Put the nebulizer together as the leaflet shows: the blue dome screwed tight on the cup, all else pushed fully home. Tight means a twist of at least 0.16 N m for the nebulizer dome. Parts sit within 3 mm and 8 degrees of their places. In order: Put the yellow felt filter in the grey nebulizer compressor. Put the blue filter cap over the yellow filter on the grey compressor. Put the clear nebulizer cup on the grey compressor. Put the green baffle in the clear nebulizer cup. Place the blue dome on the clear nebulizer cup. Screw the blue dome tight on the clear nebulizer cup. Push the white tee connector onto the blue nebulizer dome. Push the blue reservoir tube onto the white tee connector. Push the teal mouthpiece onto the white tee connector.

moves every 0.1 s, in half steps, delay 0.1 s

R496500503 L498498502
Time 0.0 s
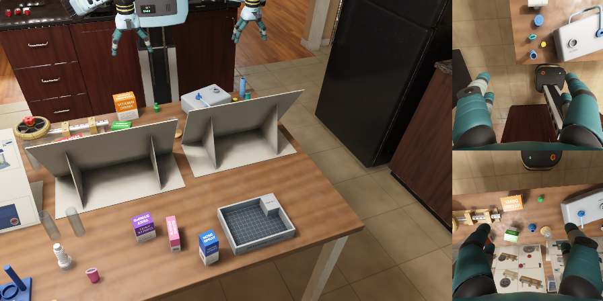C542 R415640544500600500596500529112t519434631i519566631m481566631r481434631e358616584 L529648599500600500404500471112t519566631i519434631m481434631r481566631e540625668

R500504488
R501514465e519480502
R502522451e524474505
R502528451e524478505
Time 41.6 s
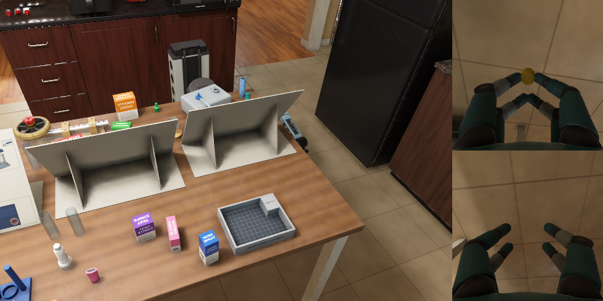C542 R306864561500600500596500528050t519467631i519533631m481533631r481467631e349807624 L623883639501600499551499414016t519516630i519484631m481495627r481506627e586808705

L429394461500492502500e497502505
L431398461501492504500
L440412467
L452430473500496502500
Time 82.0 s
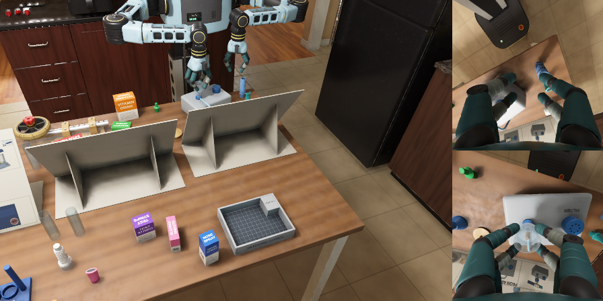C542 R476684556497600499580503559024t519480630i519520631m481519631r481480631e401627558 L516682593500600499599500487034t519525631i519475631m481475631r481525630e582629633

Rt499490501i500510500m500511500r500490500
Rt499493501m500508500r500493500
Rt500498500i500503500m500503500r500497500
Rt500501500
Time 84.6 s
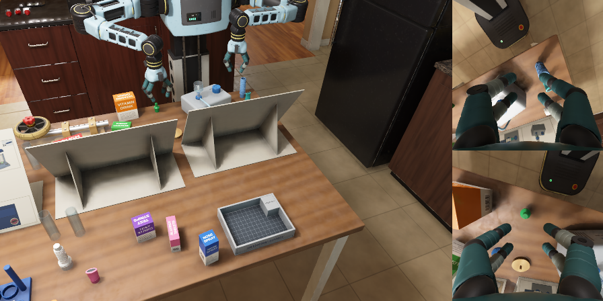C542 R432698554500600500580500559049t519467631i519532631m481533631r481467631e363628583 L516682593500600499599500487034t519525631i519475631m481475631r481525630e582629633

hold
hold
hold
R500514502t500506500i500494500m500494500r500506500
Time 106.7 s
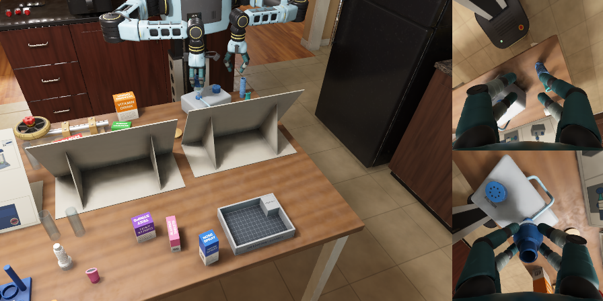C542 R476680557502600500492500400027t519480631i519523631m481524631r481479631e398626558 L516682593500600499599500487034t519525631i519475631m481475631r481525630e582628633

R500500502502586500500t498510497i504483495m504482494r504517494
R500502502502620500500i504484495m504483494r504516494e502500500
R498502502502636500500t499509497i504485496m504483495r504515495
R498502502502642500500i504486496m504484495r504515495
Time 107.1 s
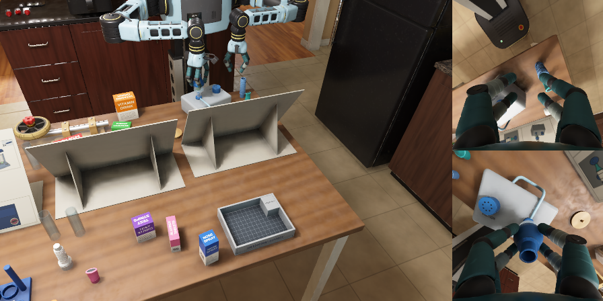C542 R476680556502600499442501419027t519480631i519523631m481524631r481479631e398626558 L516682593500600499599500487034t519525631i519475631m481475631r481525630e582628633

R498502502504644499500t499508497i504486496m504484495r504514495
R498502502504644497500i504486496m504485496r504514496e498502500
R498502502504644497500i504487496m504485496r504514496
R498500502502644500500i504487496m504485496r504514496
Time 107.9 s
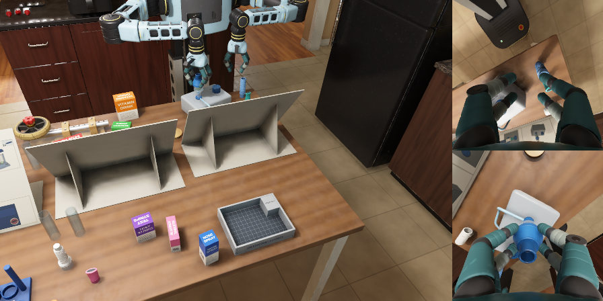C542 R475680556502600500420502560028t519479631i519523631m481524631r481478631e398627559 L516682593500600499599500487034t519525631i519475631m481475631r481525630e582628633

R501500504504644499500i504488497m504485496r504514496
R501500504504642499500i504488497m504486496r504514495
R501502504504642499500i504488497m504486496r504514495
R501502504504642499500i504488497m504486496r504514495
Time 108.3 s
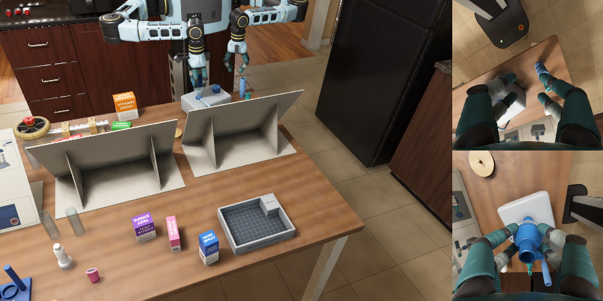C542 R475680556502600500487501599028t519479631i519523631m481524631r481478631e398627559 L516682593500600499599500487034t519525631i519475631m481475631r481525630e582628633

R501502504504644499500t499508498i504488496m504486496r504514495
R501502504504642499500i504488496m504486496r504514495e502500500
R501500504504642499500i504488496m504486496r504514495
R501500504502642500500i504488497m504486496r504514496
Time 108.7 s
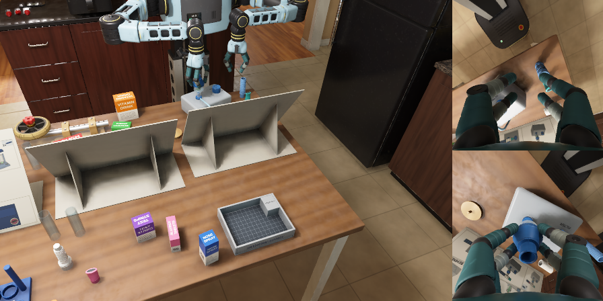C542 R475680556502600500562499579028t519479631i519523630m481524631r481478631e398627559 L516682593500600499599500487034t519525631i519475631m481475631r481525630e582628633

R501500504502636500500i504488497m504486496r504514496
R503500504502600500500i504488497m504486496r504514496
Ri504488497m504486496r504514496
Ri504488497m504486496r504514496
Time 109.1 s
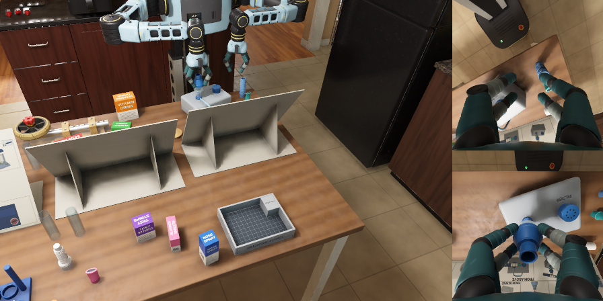C542 R475680556502600499596499529028t519479631i519523631m481524631r481478631e398627558 L516682593500600499599500487034t519525631i519475631m481475631r481525630e582628633

R500500502500506498500i504488497m504486496r504514496
Ri504488496m504486496r504514495
Ri504488496m504486496r504514495
Ri504488496m504486496r504514495
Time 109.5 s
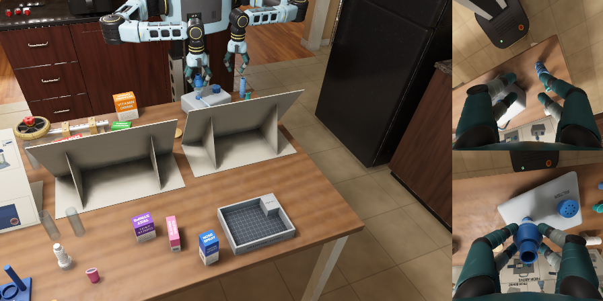C542 R475680556502600499596498527028t519479631i519523631m481524631r481478631e398627559 L516682593500600499599500487034t519525631i519475631m481475631r481525630e582628633

Rt500504499i502494498m502493498r502507498
Rt500499500i500500501m500501500r500500501
Rt500498500i500502500m500502500r500498500
Rt500496500i500504500m500504500r500496500
Rt499491500i500508500m500508500r500492500
Rt499490500i500509500m500508500r500491500
R500500502i500505500m500504500r500494500
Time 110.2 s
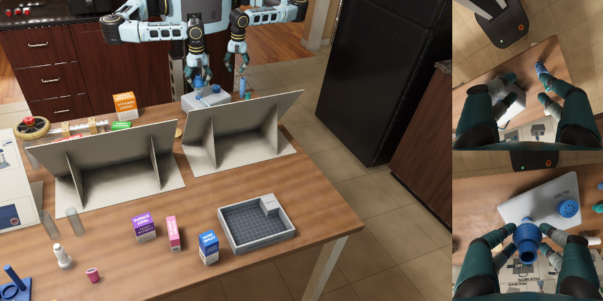C542 R475680556502600499596498527041t519472631i519528631m481530631r481472631e398627559 L516682593500600499599500487034t519525631i519475631m481475631r481525630e582628633

Rt500498500r500498500
Rm500499500
hold
hold
R498498502500454500500
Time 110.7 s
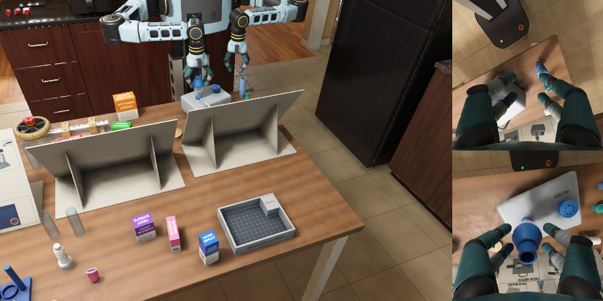C542 R476680556502600499596498527048t519468631i519532631m481532631r481468631e398628559 L516682593500600499599500487034t519525631i519475631m481475631r481525630e582628633

R498498502498408500500
R498498502496372501500e504492499
R500500502496358501500
R500500502496354501500
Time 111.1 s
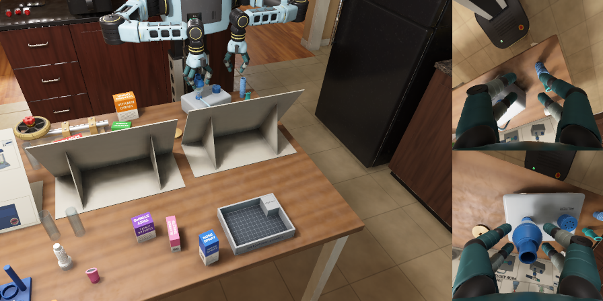C542 R475680556503600499566499575048t519468631i519532631m481532631r481468631e398627559 L516682593500600499599500487034t519525631i519475631m481475631r481525630e582628633

R500500502496352501500
R498500502496352501500
R498498502496352501500
R498498502496352501500
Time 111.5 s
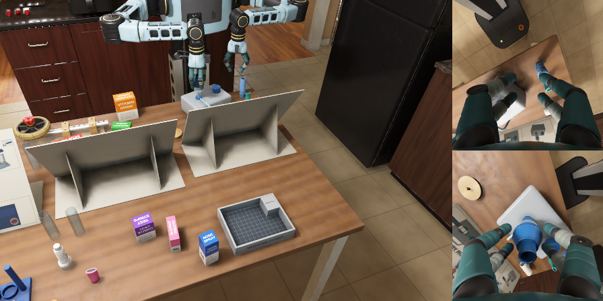C542 R476680556502600500490501599048t519468631i519532631m481532631r481468631e398627559 L516682593500600499599500487034t519525631i519475631m481475631r481525630e582628633

R498498502496352501500e504496499
R500500502496350501500
R500500502496350501500
R501500504496352501500
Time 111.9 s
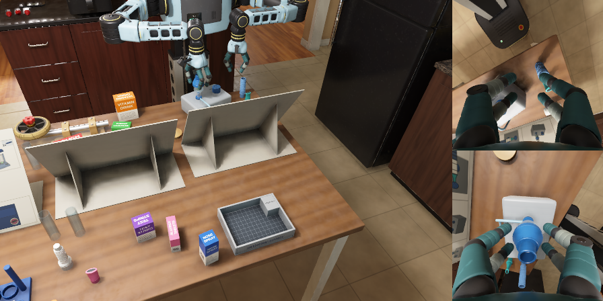C542 R476680556502600500420502560048t519468631i519532631m481532631r481468631e398627559 L516682593500600499599500487034t519525631i519475631m481475631r481525630e582628633

R498498502496352501500
R498498502496352501500e502496500
R498498502496352499500
R498500502496352499500
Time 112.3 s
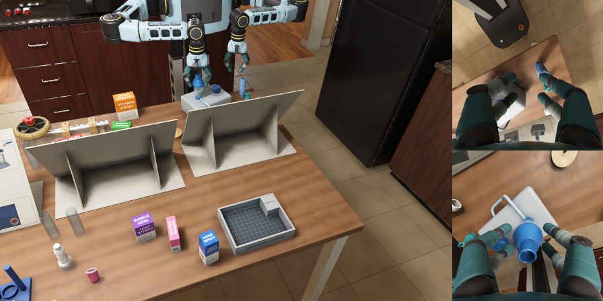C542 R476680556502600499402502482048t519468631i519532631m481532631r481468631e398626558 L516682593500600499599500487034t519525631i519475631m481475631r481525630e582628633

R498500502496352501500
R500500502496352501500
R500498502496352501500e504496499
R500498502498352500500
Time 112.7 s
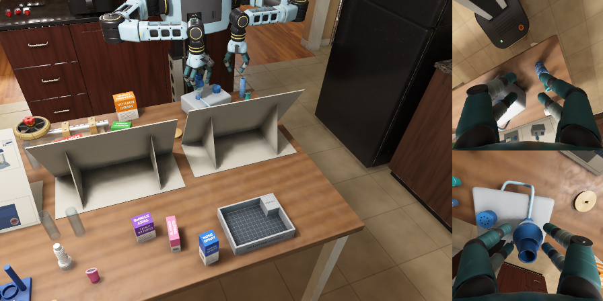C542 R476680556502600499447501415048t519468631i519532631m481532631r481468631e398626559 L516682593500600499599500487034t519525631i519475631m481475631r481525630e582628633

R498498502498352500500
R498500502496352501500
R498500502496352501500
R500498502496352501500
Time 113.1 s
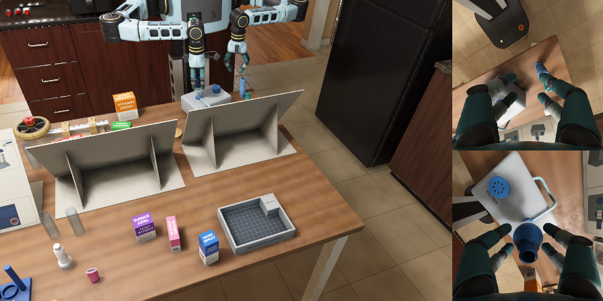C542 R475680556502600499526499403048t519468631i519532631m481532631r481468631e398626559 L516682593500600499599500487034t519525631i519475631m481475631r481525630e582628633

R500498502496352501500
R500498502496350501500
R498500502496358501500e502492500 Le500502500
R498500502498396500500
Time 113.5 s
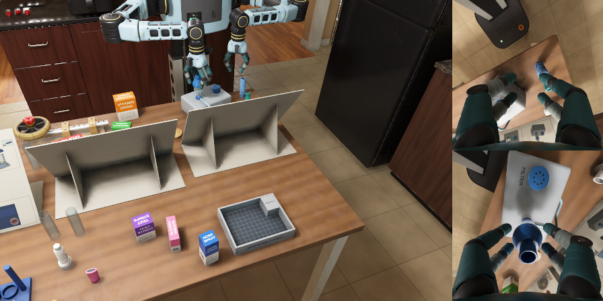C542 R476680556502600499589497454048t519468631i519532631m481532631r481468631e398626559 L516682593500600499599500487034t519525631i519475631m481475631r481525630e582628633

hold
R500498502
hold
hold
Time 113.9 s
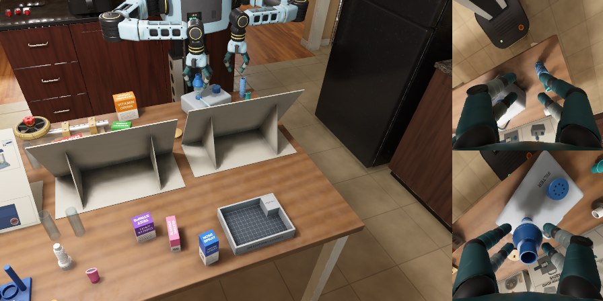C542 R475680556502600500597498477048t519468631i519532631m481532631r481468631e398625559 L516682593500600499599500487034t519525631i519475631m481475631r481525630e582628633

hold
Rt500505500i500495500m500495500r500505500
hold
Rt500505500i500495500m500495500r500505500
Rt500505500i500495500m500495500r500505500
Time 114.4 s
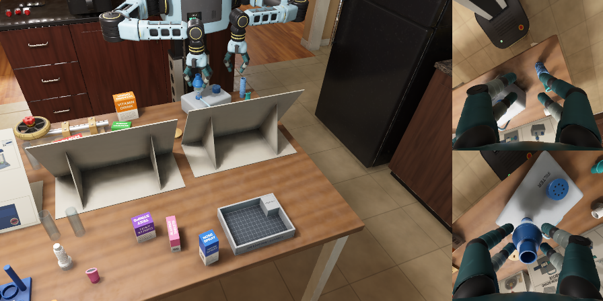C542 R476680556502600500597498477039t519472631i519528631m481528631r481472631e398625559 L516682593500600499599500487034t519525631i519475631m481475631r481525630e582628633

Rt500505500i500495500m500495500r500505500
Rt500505500i500495500m500495500r500505500
Rt500499500i500495500m500500499r500500499
Rt500501500i500498500m500498500r500502500
Rt500504499i500494498m500492498r500507498
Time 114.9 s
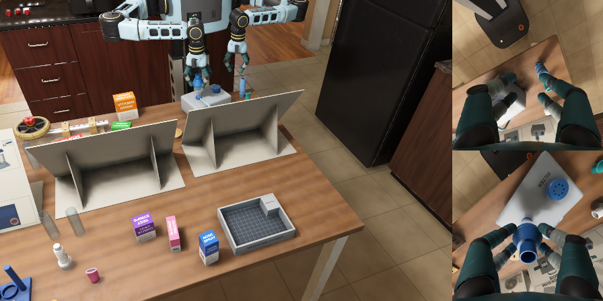C542 R476680556502600500597498477031t519476631i519523631m481524631r481475631e398625559 L516682593500600499599500487034t519525631i519475631m481475631r481525630e582628633

Rt500509498i500490497m500487497r500513497
Rt500510497i500487496m500486496r500515496
hold
Rt500508498
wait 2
R500498502500544500500
R500500502502590500500
R500500502502626500500
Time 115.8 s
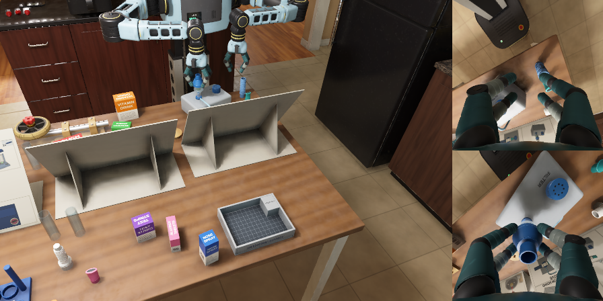C542 R476680556502600499594498467028t519478631i519522631m481524631r481477631e398625559 L516682593500600499599500487034t519525631i519475631m481475631r481525630e582628633

R498500502504640499500
R498500502504644499500
R498500502504646499500e502500500
R498500502504646499500
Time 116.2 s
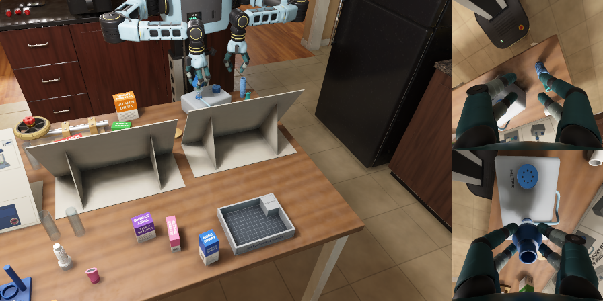C542 R476680556502600500545499411028t519478631i519522631m481524631r481477631e398626559 L516682593500600499599500487034t519525631i519475631m481475631r481525630e582628633

R498498502502646500500
R499498504504646499500
R501500504504646499500
R501500504504646499500e504500499
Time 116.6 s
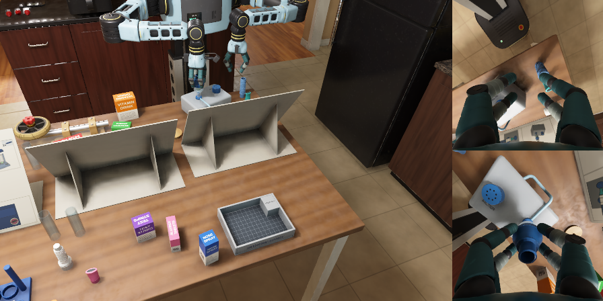C542 R476681556502600500466500406028t519478631i519522631m481524631r481477631e398626559 L516682593500600499599500487034t519525631i519475631m481475631r481525630e582628633

R499500504502646500500
R499500504502646500500
R501500504504646499500
R501498504504646497500
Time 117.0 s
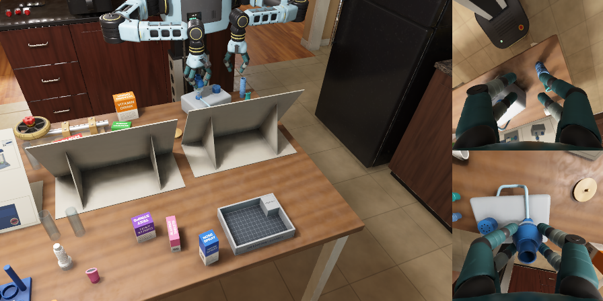C542 R475681556502600499409501460028t519478631i519522631m481523631r481477631e398626559 L516682593500600499599500487034t519525631i519475631m481475631r481525630e582628633

R501498504504646497500e502502500
R501500504502646500500
R501500504504646499500
R501500504504646499500
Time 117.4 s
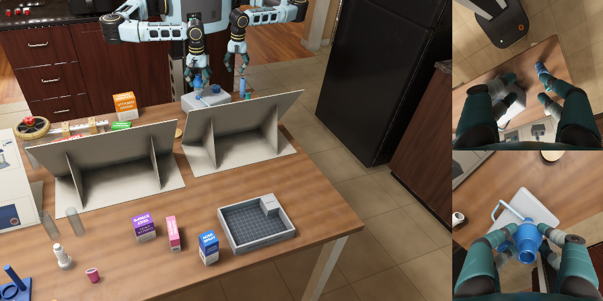C542 R475681556502600499408502539028t519478631i519522631m481523631r481477631e398627558 L516682593500600499599500487034t519525631i519475631m481475631r481525630e582629633

R501500504504646497500e498500500
R501498504502646498500
R501498504502646500500
R500498502504646499500
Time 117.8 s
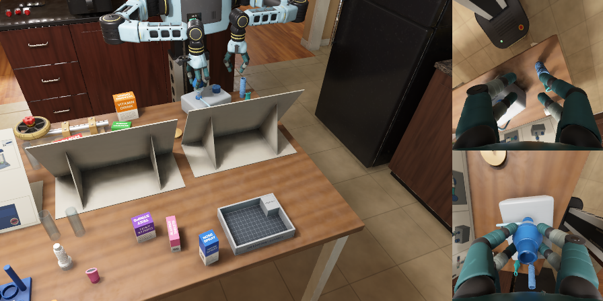C542 R475681556502600499465501593028t519478631i519522631m481523631r481477631e398627559 L516682593500600499599500487034t519525631i519475631m481475631r481525630e582629633

R502500502504646499500
R500500502504646497500e500498500
R500498502502640500500 Le500498500
R500498502502602500500e502498500
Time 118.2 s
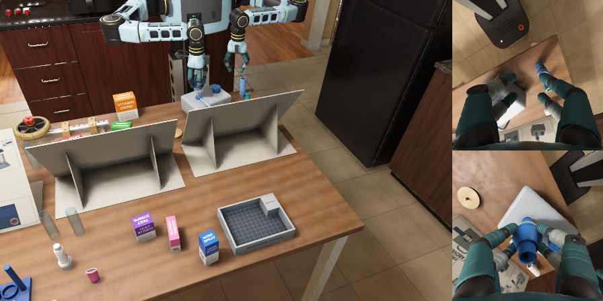C542 R475681556502600500543499590028t519478631i519522631m481523631r481477631e398627559 L516682593500600499599500487034t519525631i519475631m481475631r481525630e582629633

hold
R500498502500524500500
hold
hold
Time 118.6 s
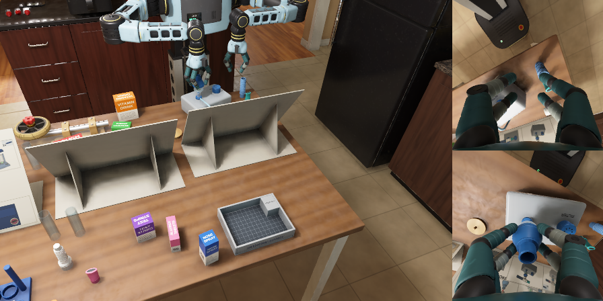C542 R475681556502600500570499572028t519477631i519522631m481523631r481477631e398627559 L516682593500600499599500487034t519525631i519475631m481475631r481525630e582629633

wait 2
Rt500504499i501494498m501494499r501507498
Rt500501500i500499500m500501500r500499500
Rt500498500i500502500m500502500r500498500
Rt500496500i500504500m500504500r500497500
Rt500492500i500509500m500507500r500494500
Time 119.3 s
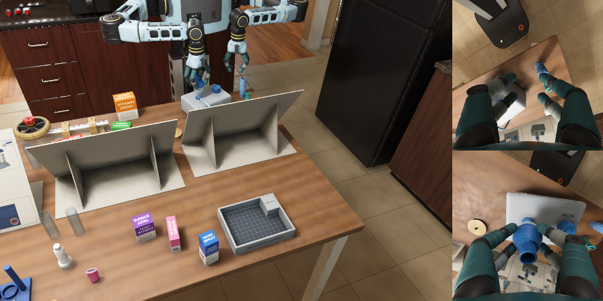C542 R475681557502600500571499571031t519476631i519523631m481525631r481474631e398627559 L516682593500600499599500487034t519525631i519475631m481475631r481525630e582629633

Rt500493500i500510500m500507500r500493500
Ri500507500m500504500r500495500
Ri500503500r500498500
hold
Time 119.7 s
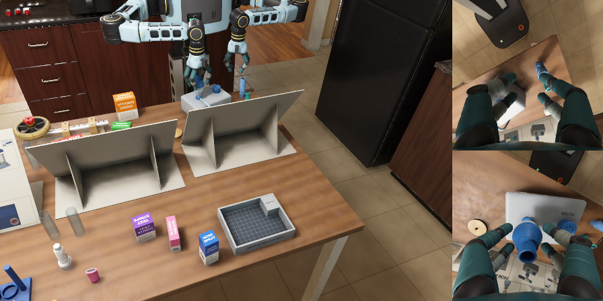C542 R476681556502600500572499570047t519469631i519532631m481531631r481468631e398627559 L516682593500600499599500487034t519525631i519475631m481475631r481525630e582629633

Ri500499500
hold
R500500502
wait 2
R498478502 L505502487500510500500t500508500i500492500m500492500r500508500
R498456502 L512506471500520500500
